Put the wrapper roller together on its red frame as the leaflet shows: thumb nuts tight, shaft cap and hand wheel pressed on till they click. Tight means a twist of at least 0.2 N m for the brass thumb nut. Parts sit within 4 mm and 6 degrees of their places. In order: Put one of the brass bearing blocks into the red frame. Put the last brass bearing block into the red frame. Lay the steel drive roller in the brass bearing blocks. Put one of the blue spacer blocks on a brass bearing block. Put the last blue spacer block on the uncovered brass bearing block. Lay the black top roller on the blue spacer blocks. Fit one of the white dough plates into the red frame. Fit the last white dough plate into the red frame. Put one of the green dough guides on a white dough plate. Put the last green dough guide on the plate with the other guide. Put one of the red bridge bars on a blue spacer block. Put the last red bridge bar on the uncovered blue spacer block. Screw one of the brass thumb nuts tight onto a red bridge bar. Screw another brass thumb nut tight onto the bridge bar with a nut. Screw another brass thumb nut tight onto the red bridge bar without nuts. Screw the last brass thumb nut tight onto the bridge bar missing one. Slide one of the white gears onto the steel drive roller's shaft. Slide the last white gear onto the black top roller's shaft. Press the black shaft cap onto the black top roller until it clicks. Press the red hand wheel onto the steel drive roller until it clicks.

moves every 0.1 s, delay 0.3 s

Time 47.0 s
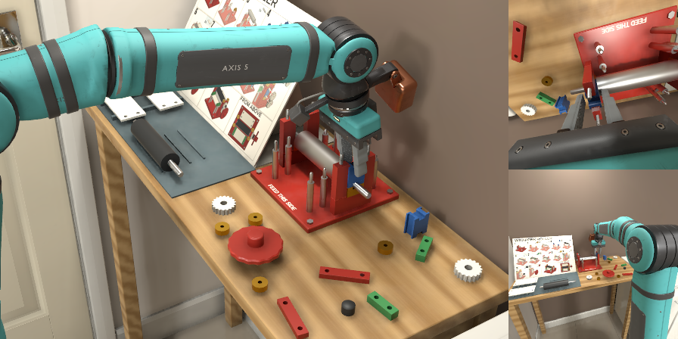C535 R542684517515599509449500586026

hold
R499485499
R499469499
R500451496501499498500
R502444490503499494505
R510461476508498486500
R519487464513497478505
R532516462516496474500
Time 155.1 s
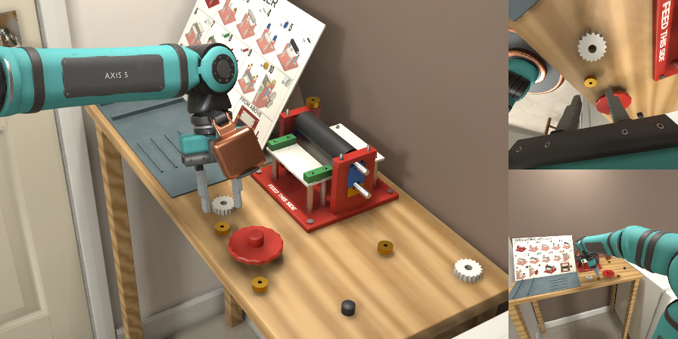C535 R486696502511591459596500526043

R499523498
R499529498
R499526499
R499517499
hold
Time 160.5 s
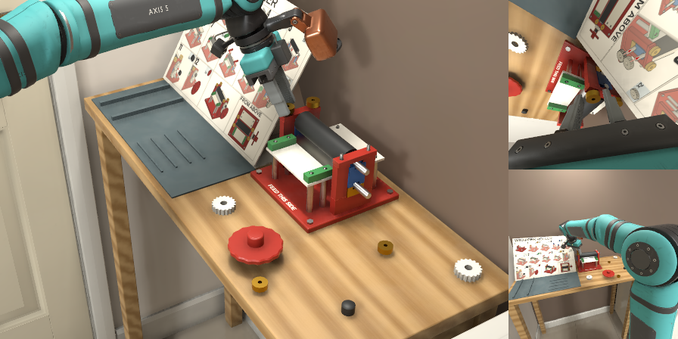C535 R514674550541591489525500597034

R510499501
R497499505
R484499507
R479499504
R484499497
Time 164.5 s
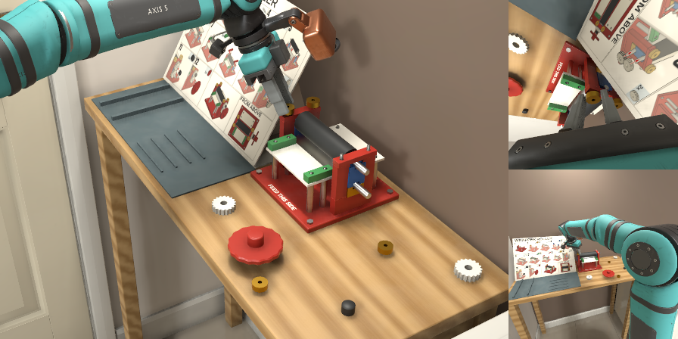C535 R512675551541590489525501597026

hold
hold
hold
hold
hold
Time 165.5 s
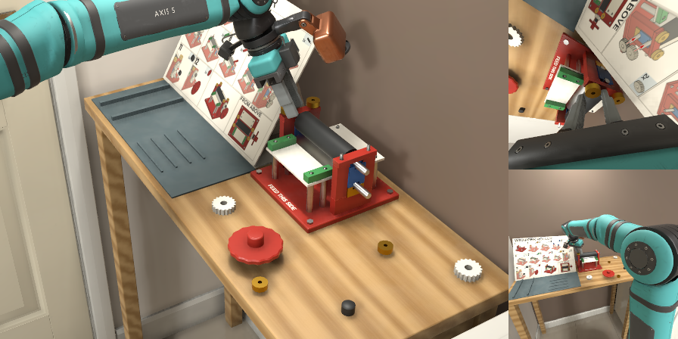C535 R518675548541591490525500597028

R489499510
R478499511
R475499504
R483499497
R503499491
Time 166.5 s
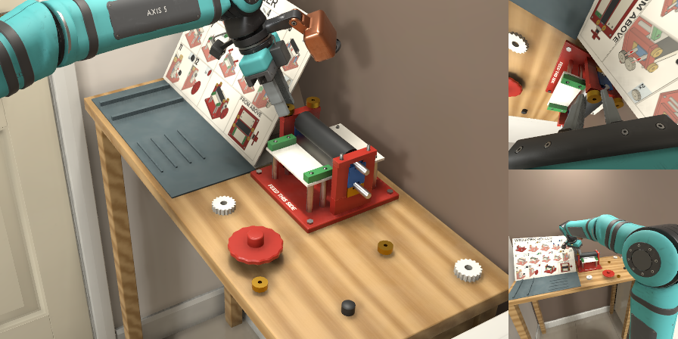C535 R516675549541591490525500597027

R476499504
R483499497
R503499491
R520498488
R523498495
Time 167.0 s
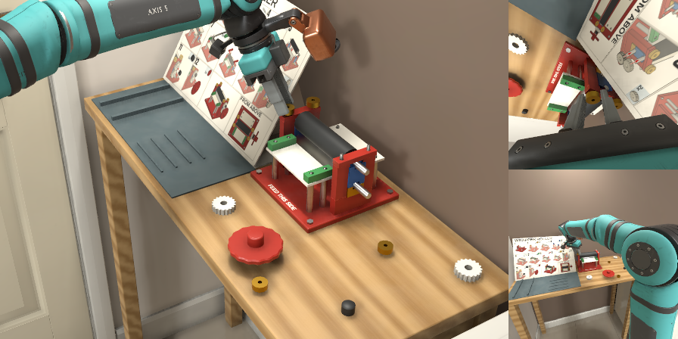C535 R512675551541590489525501597026

R516498501
R495499508
R479499510
R475499504
R483499498
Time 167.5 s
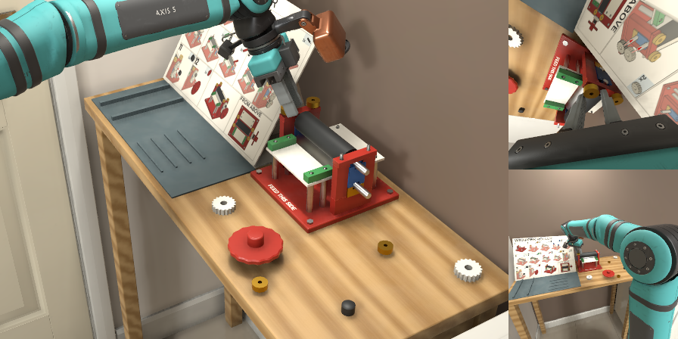C535 R518675550541591489525500597028

R503499491
R520499489
R523499494
R515499501
R495499508
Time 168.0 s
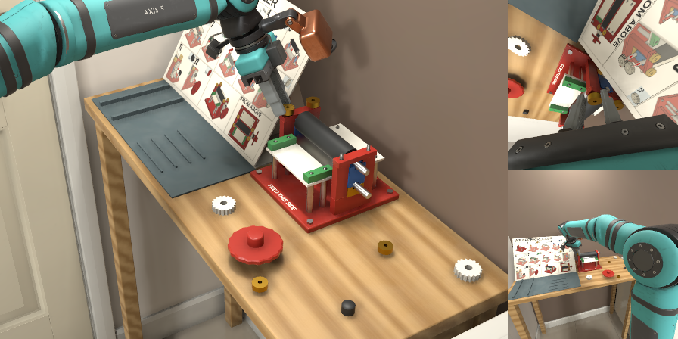C535 R514675550541591490525500597027

R479499510
R475499504
R483499498
R503499491
R520498489
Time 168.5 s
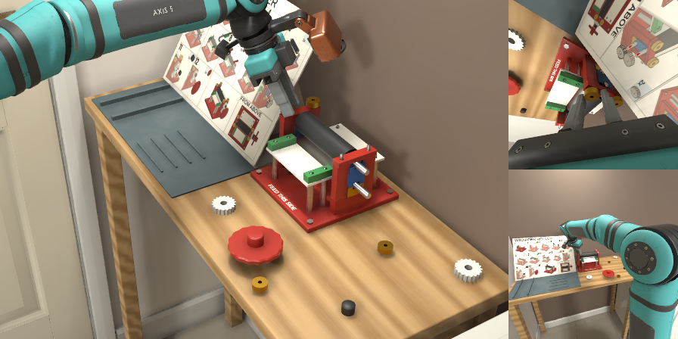C535 R514675550541591489525501597027

R523499494
R515499502
R496499507
R479499509
R475499504
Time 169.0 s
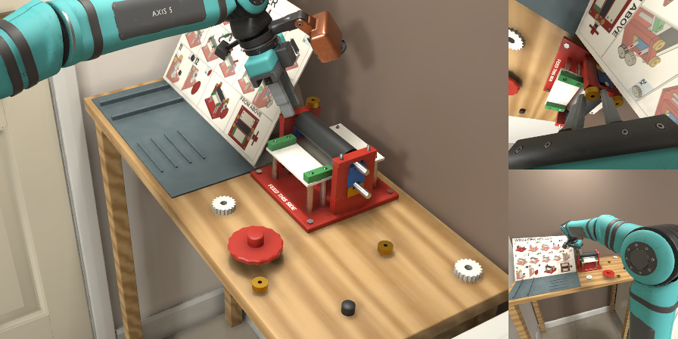C535 R518675549541591490525500597026

R483499497
R503498492
R519498488
R521499492
R513499497
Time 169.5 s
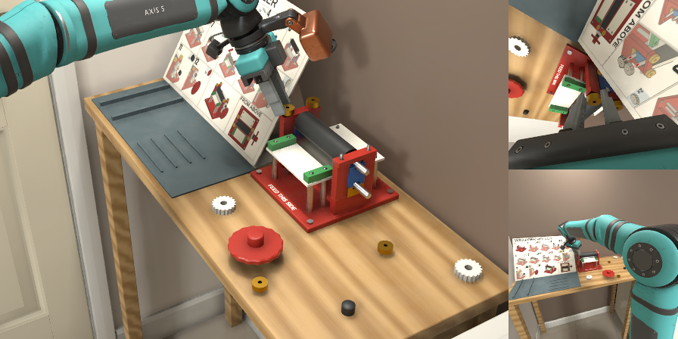C535 R512675550541590489525500597027

R499499501
R489499504
R488499504
hold
hold
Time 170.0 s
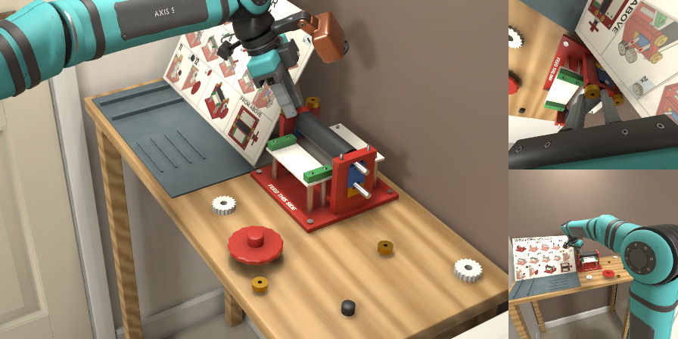C535 R516675549541591489525500597026

hold
hold
R499498499500500500485
hold
hold
hold
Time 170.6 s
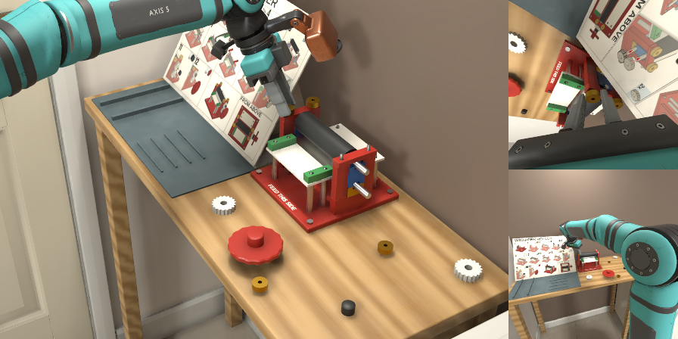C535 R514675550541591489525500597026

R499499499500504500500
R499498499500511500500
R499498499500518500500
R499498499500522500500
R499498499500523500500
R499498499500523500500
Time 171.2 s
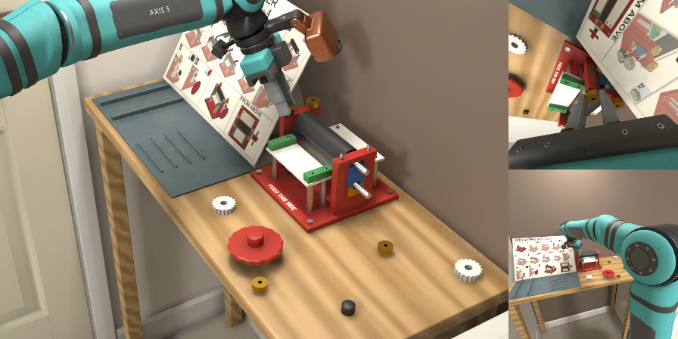C535 R514675550540591486531500595023

R499498500500524499500
R499498500500524499500
R499498500500524499500
R499498500501524500500
R499498500501524500500
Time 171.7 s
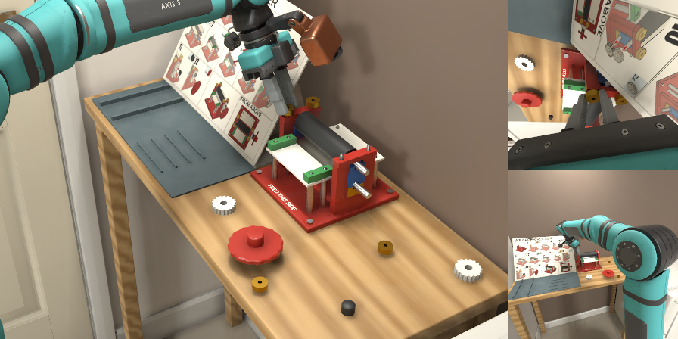C535 R514675550534591475559501581023

R499498500501524500500
R499498500500520500500
hold
hold
hold
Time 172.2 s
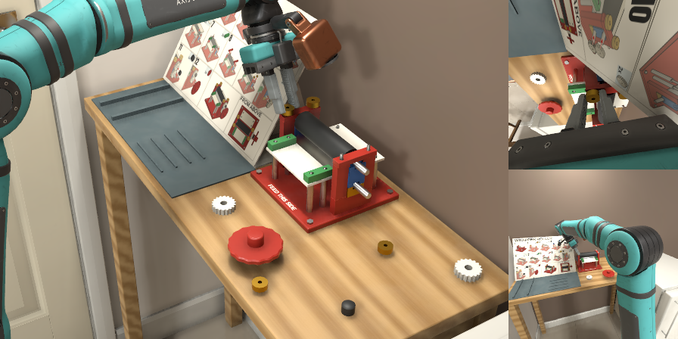C535 R514675550524591465582500557023

hold
hold
R499499499
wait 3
R499499500500500500510
hold
hold
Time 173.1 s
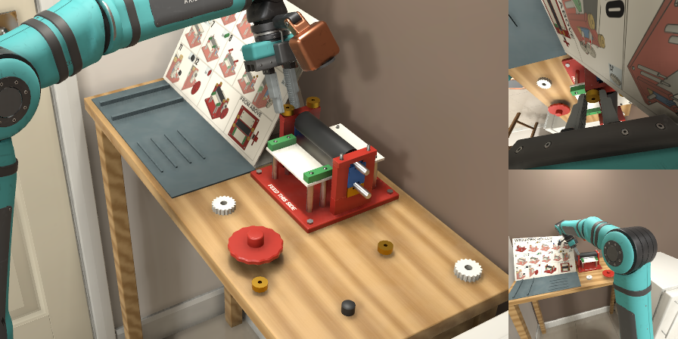C535 R514675550521590463586500551023

hold
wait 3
R500498499500493500497
R500498499500486500497
R499498499501480500500
R499498499501477499500
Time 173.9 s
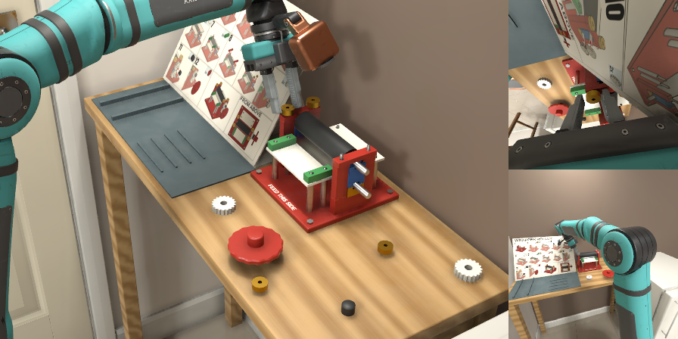C535 R514675550521590463586500551033

R499498499501476499500
R500498499500476499500
R500499499500476500500
R499498499500476500500
R499499499500476500500
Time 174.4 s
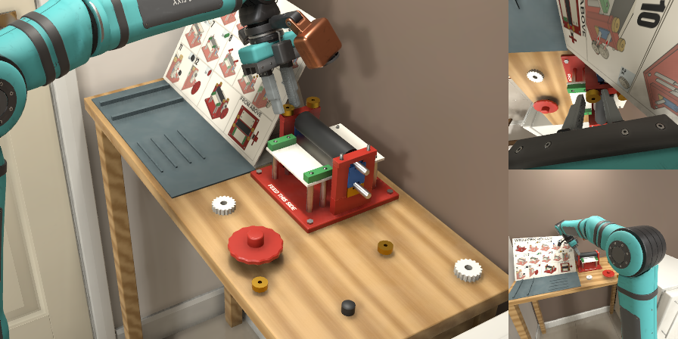C535 R514675550531590471569500572030

R499499499501476500500
R500498499501477500500
R500499499501478500500
R500498499500484499500
hold
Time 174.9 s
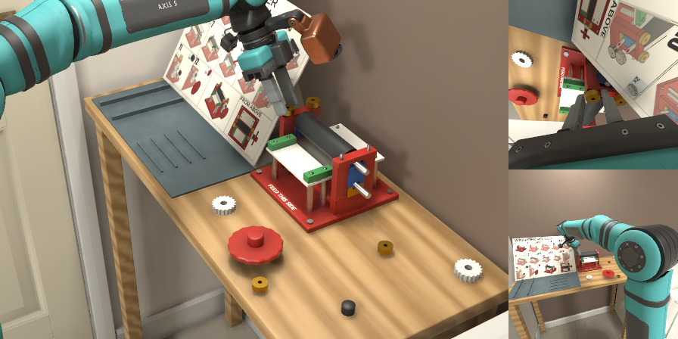C535 R514675550538591482542501591030

R499499499500496500500
R499499500501499500496
hold
R500499499
R503499498500500500500
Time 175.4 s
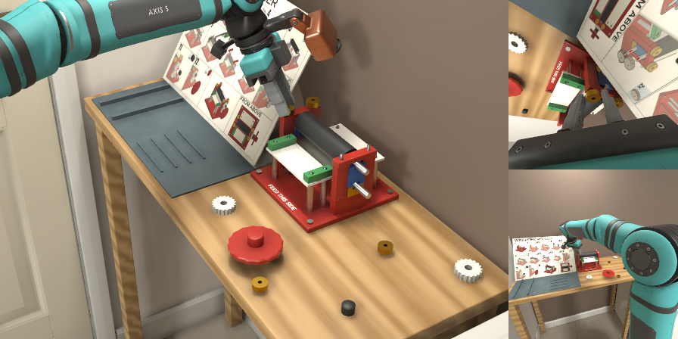C535 R514675550541590489525501597030

R506499498
R510499499
R510499501
R497499505
R483499507
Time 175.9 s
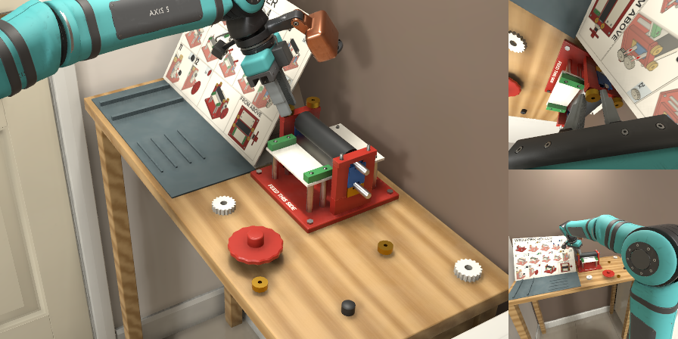C535 R515675550541591489525500597026

R478499503
R483499497
R503498492
R519498489
R523498494
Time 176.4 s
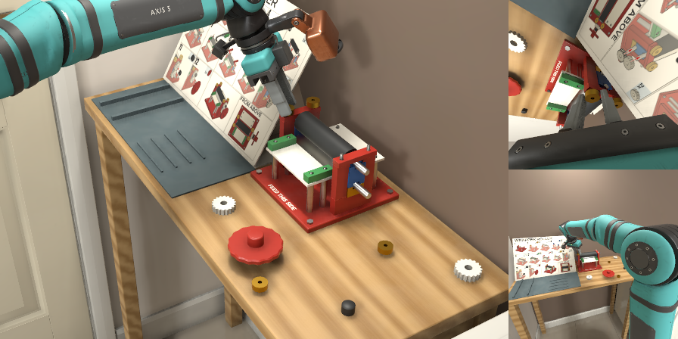C535 R513675550541590488525501597026

R515499501
R496499507
R479499509
R475499504
R481498498
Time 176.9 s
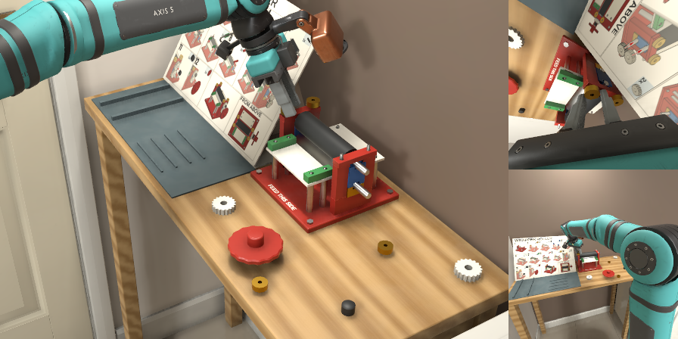C535 R518675550541591489525500597027

R502499491
R520499489
R524499495
R515499502
R496499508
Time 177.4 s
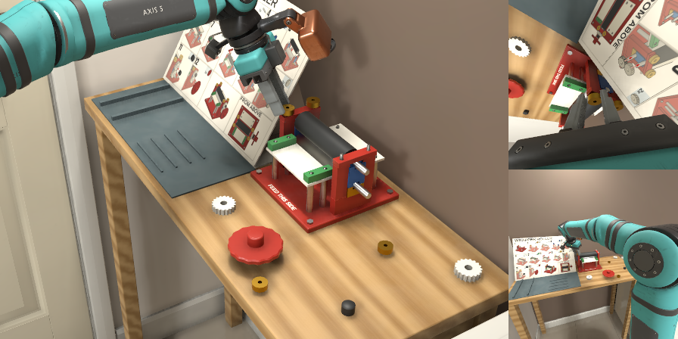C535 R513675550541590489525500597027

R479499509
R476499504
R482498498
R502498492
R519498488
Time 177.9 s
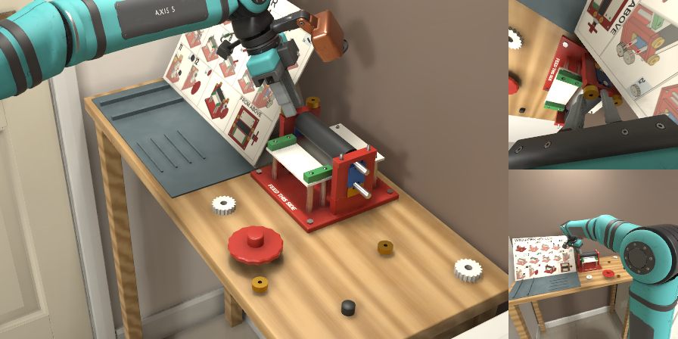C535 R515675550541590489525501597027

R521499492
R514499497
R500499501
R490499503
R488499503
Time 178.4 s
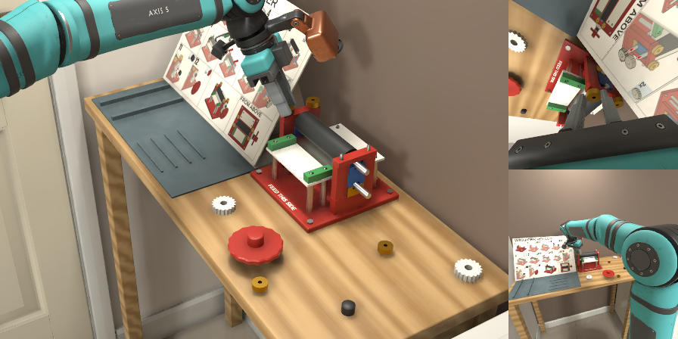C535 R516675549541591490525500597026

hold
R496499501
hold
hold
hold
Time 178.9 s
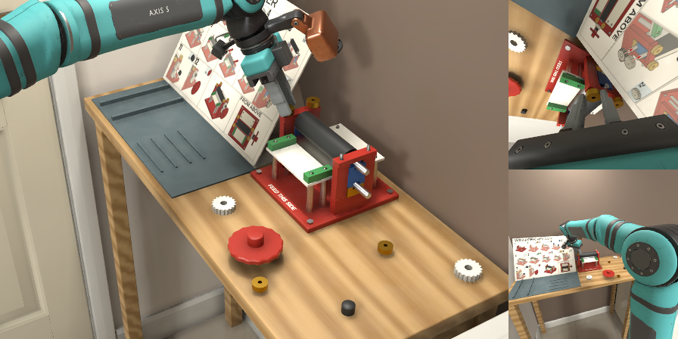C535 R514675550541590489525500597026

R500499499500500500486
hold
hold
hold
R500499499500504500500
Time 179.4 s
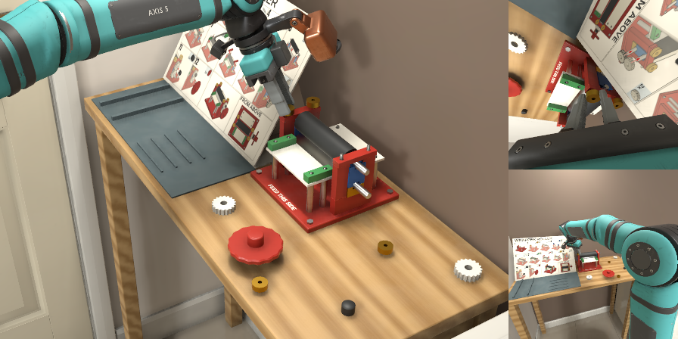C535 R514675550541591489525500597023

R500499499500511500500
R500499499500518500500
R499499499500522500500
R499499499501522500500
R500499499501518499500
R500499499501514500500
R499499499500496500500
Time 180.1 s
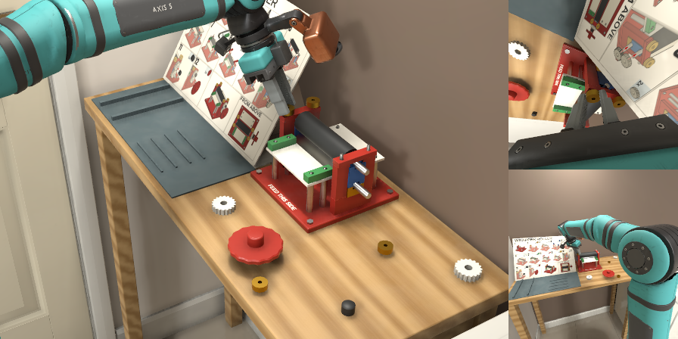C535 R514675550538591482541501591023

R499499499500493500500
hold
hold
hold
R500499498500501500500
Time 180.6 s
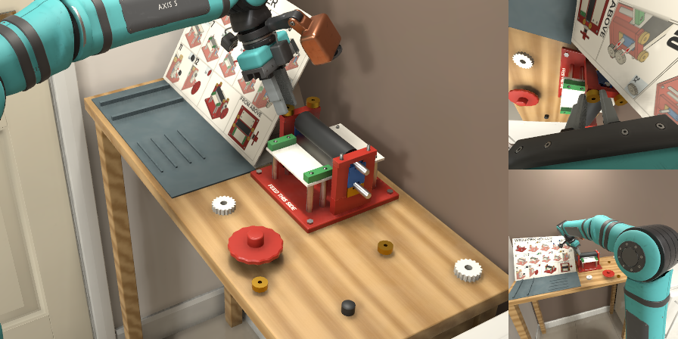C535 R514675550537591480546500589023

R500499498500503500500
R500499498500504500500
hold
hold
hold
hold
